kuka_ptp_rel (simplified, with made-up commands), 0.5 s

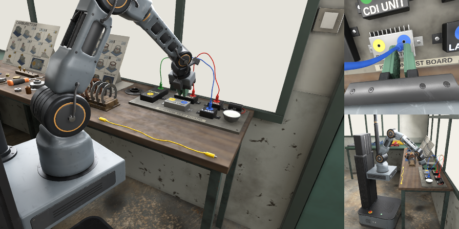R joints 6 21 107 23 28 -35, 575 -18 96, 44 14 -88, 20 -98 -5, 11. Torso joints 380. Base. Camera -188 -544 425, 72 54 -43, 63 -78 7

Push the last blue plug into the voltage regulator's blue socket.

PTP_REL {A1 -0.36, A2 0.42, A3 0.89, A4 -0.10, A5 -2.97, A6 -1.74}
GRIP(0.2)
